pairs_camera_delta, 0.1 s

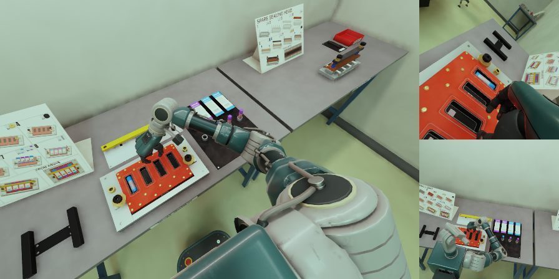R -218 72 652, -2 52 85, -80 50 -32, 19, tips 15 23 124, 15 70 126, 6 44 74, -10 41 66, -21 39 59. Base. Head -30 56. Camera 1541, 0 -56 -83

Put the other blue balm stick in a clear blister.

position x=+45 y=-27 z=+14 rotation rx=+6.4 ry=-3.6 rz=+2.8 grip=+1 thumb thumb_x=+0 thumb_y=-1 thumb_z=+0 index index_x=+0 index_y=+0 index_z=+0 middle middle_x=+0 middle_y=+0 middle_z=+0 ring ring_x=+0 ring_y=+0 ring_z=+0 little little_x=+1 little_y=+0 little_z=-1 | base forward=+0 left=+0 turn_left=+0.0 | head pan=+0.2 tilt=-0.1
